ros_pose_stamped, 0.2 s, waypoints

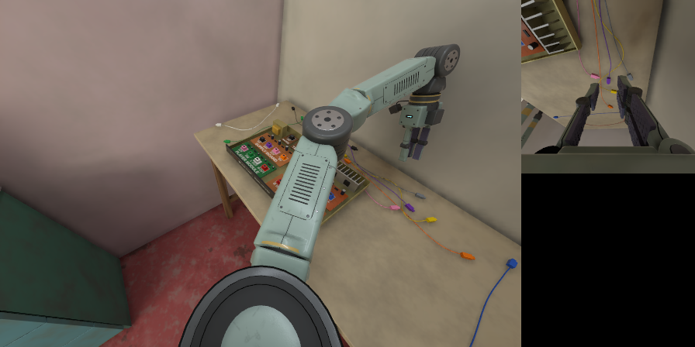R 668 -454 153, -34 -11 -93, 39 -92 -4, 30. Base. Camera 234 0 547, 67 0 -75, 0 -100 0
pose: {position: {x: 0.6677, y: -0.4540, z: 0.1533}, orientation: {x: 0.963, y: 0.199, z: -0.183, w: 0.019}}
gripper: {position: 0.0301}
base: {forward: 0.0000, left: 0.0000, turn_left: 0.000}

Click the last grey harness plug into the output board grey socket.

pose: {position: {x: 0.6279, y: -0.5241, z: 0.1233}, orientation: {x: 0.882, y: 0.395, z: -0.232, w: 0.112}}
base: {forward: 0.0001, left: -0.0003, turn_left: 0.000}
